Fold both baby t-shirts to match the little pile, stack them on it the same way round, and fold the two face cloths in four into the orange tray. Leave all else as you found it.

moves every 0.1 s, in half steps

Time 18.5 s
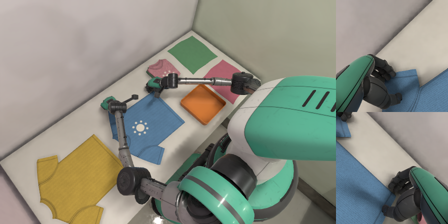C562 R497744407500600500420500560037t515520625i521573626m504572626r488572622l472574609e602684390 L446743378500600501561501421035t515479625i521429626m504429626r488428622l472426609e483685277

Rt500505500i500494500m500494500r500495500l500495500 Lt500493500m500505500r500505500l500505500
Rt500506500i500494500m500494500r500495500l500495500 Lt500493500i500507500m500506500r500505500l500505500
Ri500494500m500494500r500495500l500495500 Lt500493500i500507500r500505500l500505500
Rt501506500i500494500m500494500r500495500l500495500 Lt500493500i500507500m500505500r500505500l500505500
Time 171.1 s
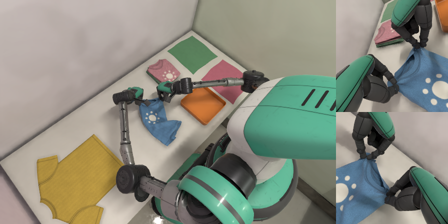C562 R509726389494600494425499566000t516539626i518552626m506545563r490543556l478542551e615682392 L480726382509600498474500404000t516461623i517446624m507455563r490457556l478459551e482683279

R493446499501490501500i503478490 L494444494503492500500
R492442500501490501500e493476516 L496442493503490500500
R489440500500490503500e490476516 L493442493501490499500
R486440500500490503500e488478516 L491442492501490499500
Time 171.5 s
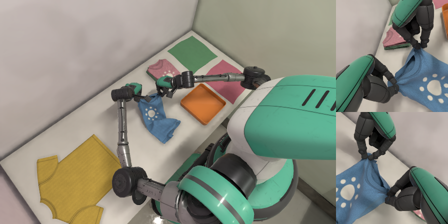C562 R507715388492600495421497561000t515539626i517552626m506545563r490543556l478542551e614678395 L478715381509600501480502402000t516461623i517446624m507455563r490457556l478459551e480681276

R484442502501490501500 L490442490501490499500
R484442502501490501500 L489442492503490500500
R483442500500490503500 L490442493503490500500
R482444502500488503500 L490446490503490500500
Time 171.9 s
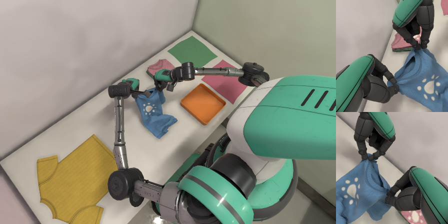C562 R504703389491600495416496555000t515539626i517552626m506545563r490543556l478542551e611674397 L476703379509600503487504401000t516461623i517446624m507455563r490457556l478459551e477679274

R480444503501488501500 L490446490503488500500
R480446503503488503500 L487446490504488499500
R479446505501488504500 L483446492504488499500
R477446506501488504500 L481448490503488500500
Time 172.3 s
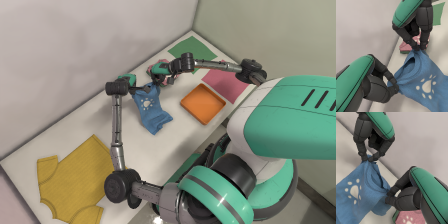C562 R500692389490599495412493547000t515539626i517552626m506545563r490543556l478542551e606671398 L474692377509599507496507400000t516461623i517446624m507455563r490457556l478459551e475676272

R473446508501488504500 L480446492503488500500
R469448509501488504500 L476448493503488500500
R466450509501488504500 L474450495503488500500e487478496
R465450511501488504500 L473452496504488501500e487478496
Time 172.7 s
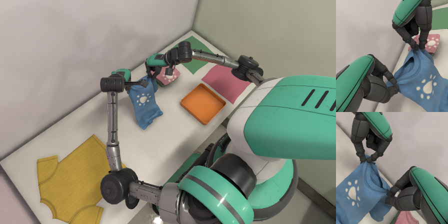C562 R493682391488599495409491539000t515539626i517552626m506545563r490543556l478542551e600667399 L469682376508599510505510401000t516461623i517446624m507455563r490457556l478459551e472672272

R466450512503488506500 L473452496506488500500
R465452513502488507500 L473452496506488500500
R465454513502488507500 L473454499503488500500
R465454513501488504500 L472456501503488500500
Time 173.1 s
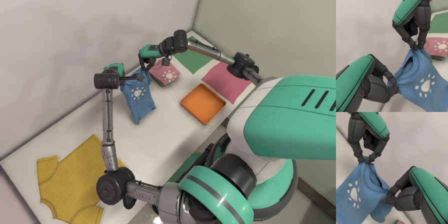C562 R486672393485599495406487531000t514539626i517552626m506545563r490543556l478542551e593663399 L463672375507599514513513402000t516461623i517446624m507455563r490457556l478459551e470668272

R463454515501490504500 L472456503504488501500
R464456518501490504500 L469458506504490501500
R462460519501492504500 L468458510503492500500
R462462519501492504500e465466496 L466460515503492500500
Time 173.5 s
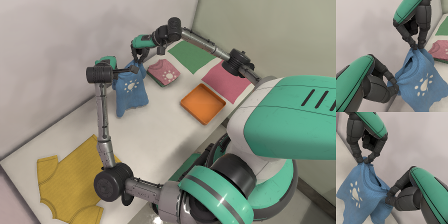C562 R478663397483598495404485524000t514539626i517552626m506545563r490543556l478542551e585658398 L457663377506598517520515403000t516461623i517447624m507455563r490457556l478459551e469664274

R465464519500492503500 L468464516501492501500
R468466519501494504500 L469468515503492503500
R473474516500496503500 L473474513503494503500
R480480512501496501500 L482482510503496500500
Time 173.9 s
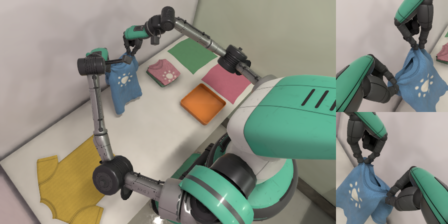C562 R471657400482598494403483520000t514539626i517552626m506545563r490543556l478542551e579652397 L450657380504598518525517405000t516461623i517447624m507455563r490457556l478459551e469659278

R489490506 L490490504
L496496501
hold
hold
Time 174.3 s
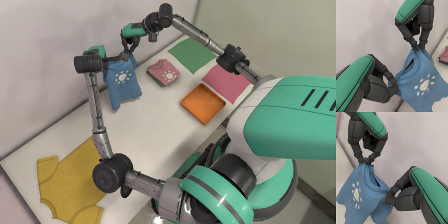C562 R469656401482598495403483518000t514539626i517552626m506545563r490543556l478542551e577651396 L449656380505598519526517405000t516461623i517447624m507455563r490457556l478459551e469658279

hold
hold
hold
hold
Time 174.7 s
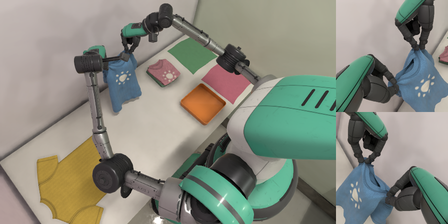C562 R469656401482598495403483518000t514539626i517552626m506545563r490543556l478542551e577651396 L449656380504598519526517405000t516461623i517447624m507455563r490457556l478459551e469658279

R490500510501500501500 L490500507501498501500
R479500519500500503500 L479500519
R469504526500500503500 L471504525501500501500
R468508527501500504500 L469508526504500501500
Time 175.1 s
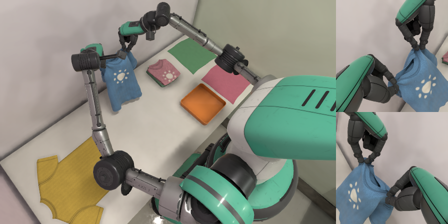C562 R466656404481598494403482518000t514539626i517552626m506545563r490543556l478542551e574650395 L445656383504598520526518405000t516461623i517447624m507455563r490457556l478459551e470657282

R476512522503500506500 L475512517506498503500
R487518510503500506500 L486516509506498503500
R503530494503500506500 L501528493506500503500
R514540483500500506500 L514538483
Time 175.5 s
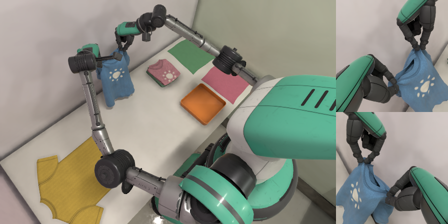C562 R462660406477597496404478518000t514539625i517552626m506545563r490543556l478542551e574652394 L442660385502597523526522406000t516461623i517447624m507455563r490457556l478459551e470659282

R521546476500500506500 L521546476504500501500
R522546474 L522546474506500500500
R524544473500500503500 L524544473
R524540473500500503500 L524540473503500500500
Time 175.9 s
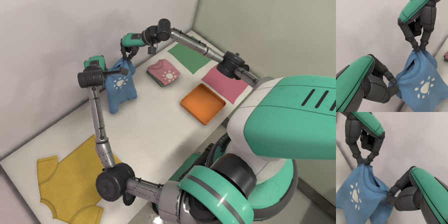C562 R467670401474596496405475518000t514539626i517552626m506545563r490543556l478542551e581661395 L446669381501596526526525407000t516461623i517447624m507455563r490457556l478459551e470668273

R524536473 L525536471
R524534473501500501500 L525536471503500500500
R525534471501500501500 L525534471
R526534470 L526534470503500500500
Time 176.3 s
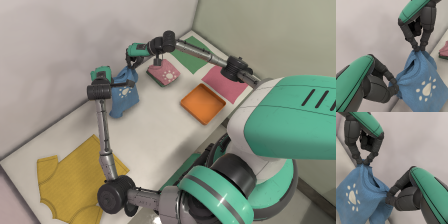C562 R472677396472596497405473518000t514539625i517552626m506545563r490543556l478542551e588667396 L451677375501596528526527407000t516461623i517447624m507455563r490457556l478459551e472674265

R529534470500500503500 L528532468e502516455
R529532470e537518502 L529532470
R528532468 L529530470503500500500
R528530468500500503500 L529530470
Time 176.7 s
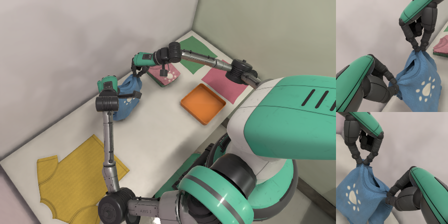C562 R477683390471596497406471518000t514539625i517552626m506545563r490543556l478542551e595671396 L457683369500596530526529408000t516461623i517447624m507455563r490457556l478459551e473677255

R529534467 L529532467
R531532468 L529532467501502499500
R529532470501498501500 L528532468503500500500
R529532470 L529532470
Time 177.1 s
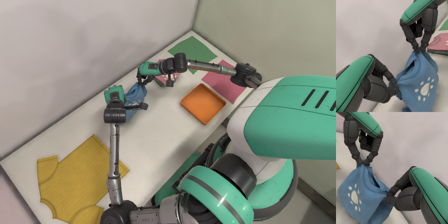C562 R484690384469595497406470518000t514539625i517552626m506545563r490543556l478542551e602676395 L463690363500595531526530408000t516461623i517447624m507455563r490457556l478459551e475680246

R528532471500500503500 L529532470503500500500
R528534471 L528532471
R528534471 L528534471
R529534470501498501500 L528534471501500501500
